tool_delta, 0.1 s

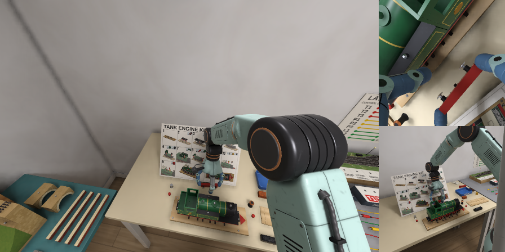R 96 623 320, -3 92 -39, 2 39 92, 68, tips 0 -23 147, 46 24 147, -46 24 147. Base. Camera 716, 0 63 78, 100 0 0

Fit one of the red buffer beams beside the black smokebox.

R479469467496491477485t500500500i492498500m508498500 B500500500
